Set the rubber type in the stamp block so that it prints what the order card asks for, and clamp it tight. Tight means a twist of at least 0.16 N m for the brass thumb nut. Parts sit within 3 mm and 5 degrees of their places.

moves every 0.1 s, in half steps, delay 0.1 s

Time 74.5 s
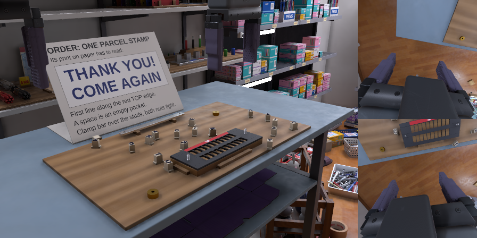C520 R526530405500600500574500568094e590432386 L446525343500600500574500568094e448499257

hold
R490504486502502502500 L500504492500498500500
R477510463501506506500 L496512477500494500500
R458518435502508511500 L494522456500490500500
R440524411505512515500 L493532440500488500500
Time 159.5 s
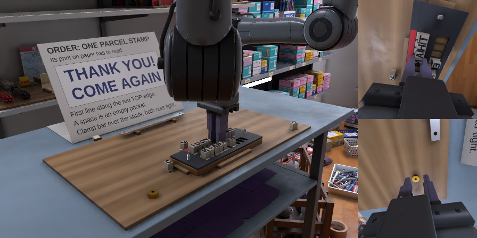C520 R523577506500600500432500574028e589519449 L522585442500600500568500427022e508519355

L500498500
L500482500
L498466500500502500504
L490468500500518500500
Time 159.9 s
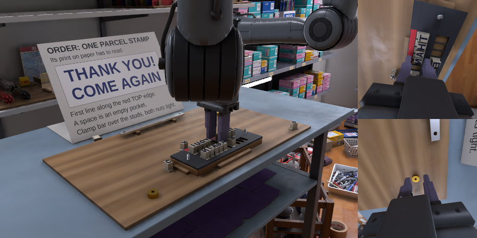C520 R523577506500600500432500574028e589519449 L522584442500600500568500427028e509519355

L478480500500538500500
L463488501498560500500
L455492501498576500500
L451496501500584500500
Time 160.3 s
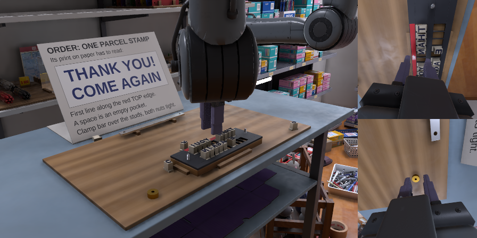C520 R523577506500600500432500574028e589519449 L518578442500600500545500411032e513519355

L449500500500586500500
L447504500500584500500
L451506503500580500500
L461510501500566500500
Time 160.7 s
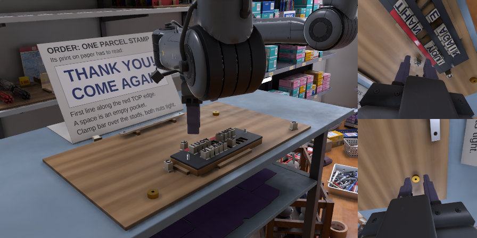C520 R523577506500600500432500574028e589519449 L506578442500600500482500402032e514519360

L473512501500548500500
L486508499500526502500
hold
L500500500
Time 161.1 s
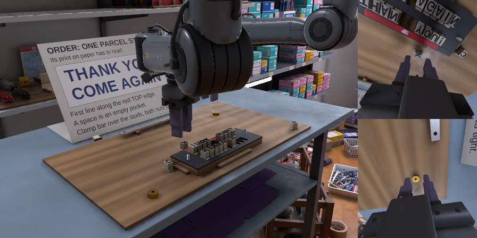C520 R523577506500600500432500574028e589519449 L500580443500600500446500416032e511519363

hold
L500504500
L500522502500502500500
L497540504500506498500
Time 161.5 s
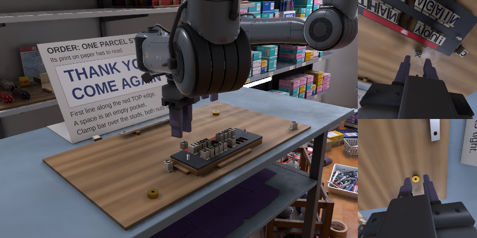C520 R523577506500600500432500574028e589519449 L500581443500600500446500416032e510519363

L496540501
L498530500
L502516498
hold
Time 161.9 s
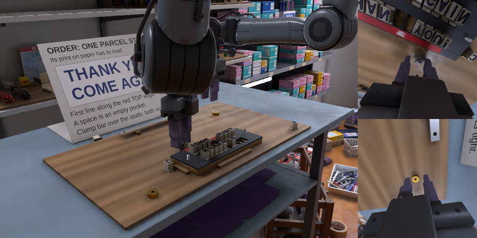C520 R523577506500600500432500574028e589519449 L499589443500600500444500417032e499518362

L500500500
L500500500500500500468
hold
hold
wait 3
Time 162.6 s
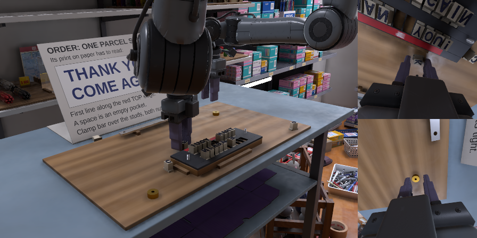C520 R523577506500600500432500574028e589519449 L500589443500600500444500417025e498518362

hold
hold
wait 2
L500486500
L500470500
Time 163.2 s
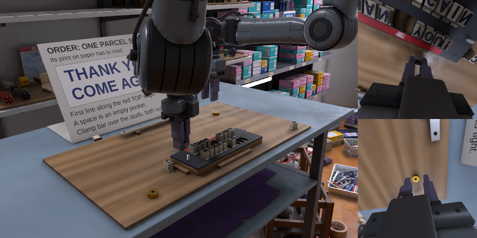C520 R523577506500600500432500574028e589519449 L500589443500600500444500417015e498518362

L502458502
L502454500500498502500
L509458498498482502500e569500499
L520466494496462501500e557498491
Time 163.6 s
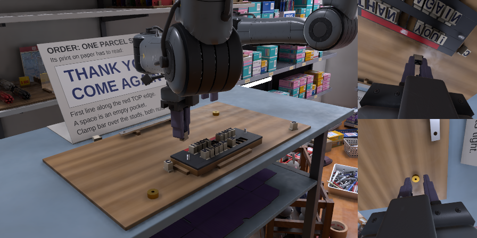C520 R523577506500600500432500574028e589519449 L500581443500600501445501417015e510519364

L532478492495438503500e529500485
L540488493495422507500
L542496492495416507500
L545500490495414507500
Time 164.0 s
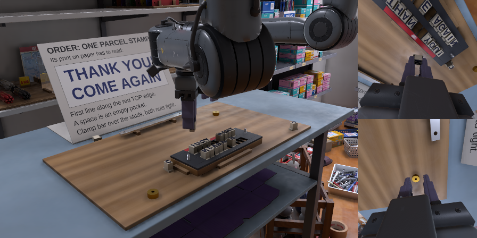C520 R523577506500600500432500574028e589519449 L506575442498600497486496401015e518519361

L545504490497414507500
L544506494498416508500
L534508494498432508500
L523510494497452506500
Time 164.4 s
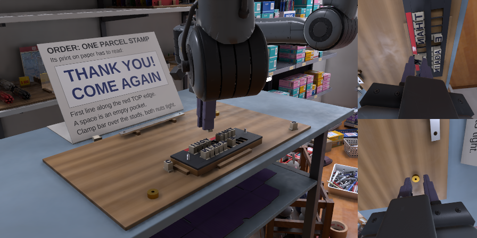C520 R523577506500600500432500574028e589519449 L516576440496600492550495413015e515519357

L513506496498474502500
hold
hold
hold
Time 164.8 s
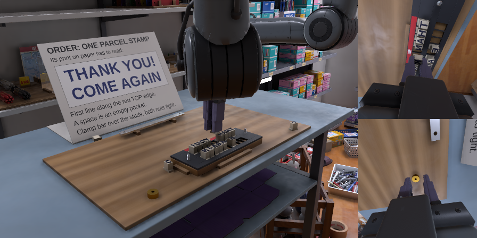C520 R523577506500600500432500574028e589519449 L519577439496599489568495427015e514519357

L500514502
L502528502
L500528502
L500520500
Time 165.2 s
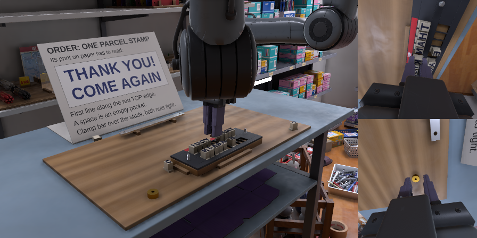C520 R523577506500600500432500574028e589519449 L519581439496599489568495427015e512519358

L502514500502500500500
L502510500
L501506504
L501502506
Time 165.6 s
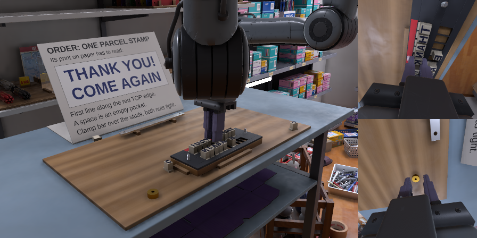C520 R523577506500600500432500574028e589519449 L520584440495599490568496427015e510519358

L501502504504500499500
L502504502509500496500
L500506500513500494500
L500506498516500493500
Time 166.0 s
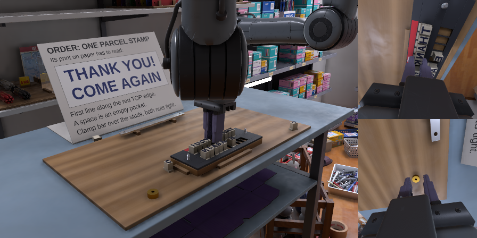C520 R523577506500600500432500574028e589519449 L520584440497600494568498427015e510519357

hold
L500502500
hold
hold
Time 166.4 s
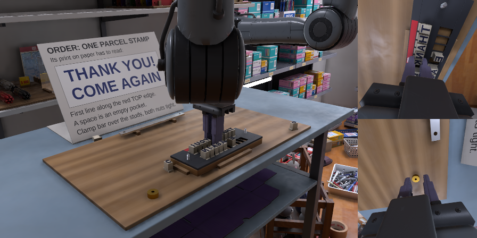C520 R523577506500600500432500574028e589519449 L520585440500600500568500427015e508519353

L500500500500500500513
hold
hold
hold
L500496500
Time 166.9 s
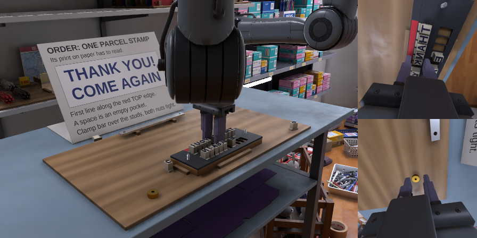C520 R523577506500600500432500574028e589519449 L520585440500600500568500427028e508519353

L500482500
L496468501500498500504
L474470507500486500500
L446480518500472500500
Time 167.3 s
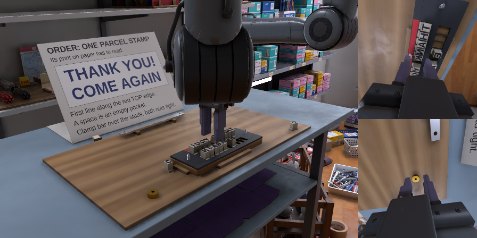C520 R523577506500600500432500574028e589519449 L519580440500600500569500428032e510519352

L413488530500456500500
L389492538500444500500
L378494540500438500500
L376498539500436502500
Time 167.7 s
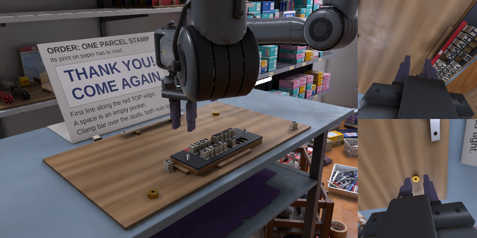C520 R523577506500600500432500574028e589519449 L498578447501600500591499458032e512519358

L376500539500436502500
L376498541502436502500
L378498542502436502500
L378500542500436502500
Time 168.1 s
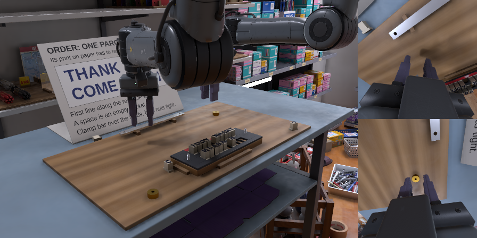C520 R523577506500600500432500574028e589519449 L471578456500600500600500506032e505518370

L376502541500438500500
L380504540500440500500
L402514532502450502500
L431522521502464502500
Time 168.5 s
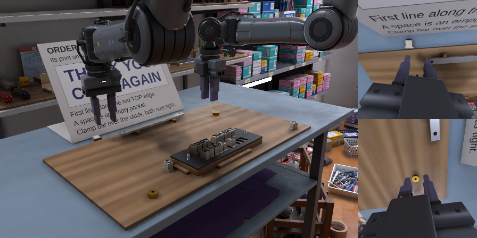C520 R523577506500600500432500574028e589519449 L445579464501600500587499550032e492512386

L464516509500482502500
L487504504500494502500
hold
hold
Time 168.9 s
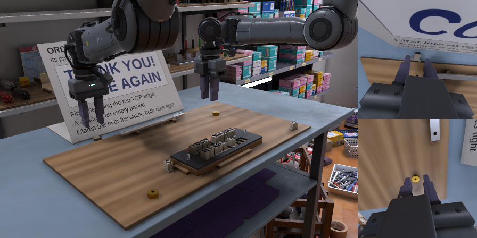C520 R523577506500600500432500574028e589519449 L438582466501600500580500560032e486508392

hold
L500526502
L500548502500498500500
L502542500
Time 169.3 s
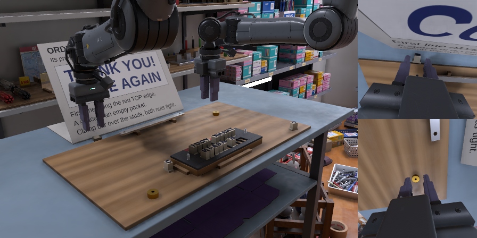C520 R523577506500600500432500574028e589519449 L438586466500600500580500561032e486508393

L500526502
L500518500
L500510500
hold
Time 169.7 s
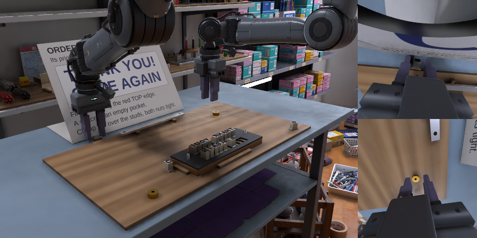C520 R523577506500600500432500574028e589519449 L438591466500600500579500561032e484506395

hold
L500500500500500500468
hold
hold
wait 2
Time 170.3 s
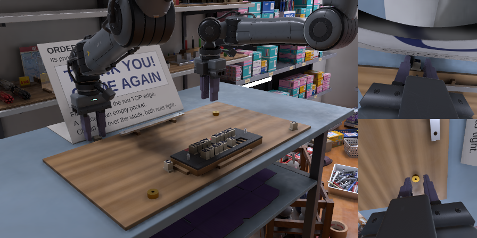C520 R523577506500600500432500574028e589519449 L438592467500600500579500561027e484506395

hold
hold
hold
L500486500
L500468500
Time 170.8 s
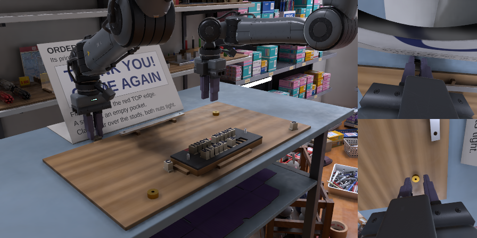C520 R523577506500600500432500574028e589519449 L438592467500600500579500561015e484506395

L500452500
L500446498500504500500
L503462496500522500500
L505488493500546500500
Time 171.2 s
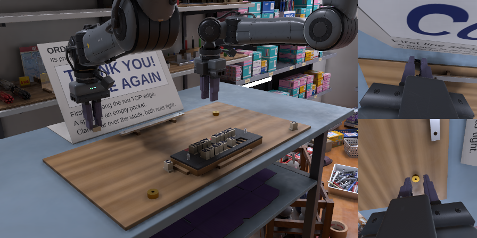C520 R523577506500600500432500574028e589519449 L438582467500600501580500560015e486508392

L510498490500572500500
L513498486500592500500
L513498484500602500500
L513498484498604500500
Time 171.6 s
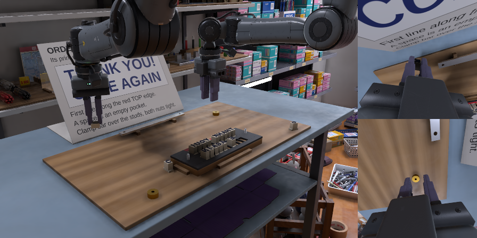C520 R523577506500600500432500574028e589519449 L440580464500600500599500512015e486510388

L515498487498602500500
L513498486500602500500
L513498484500602498500
L515496485500602498500
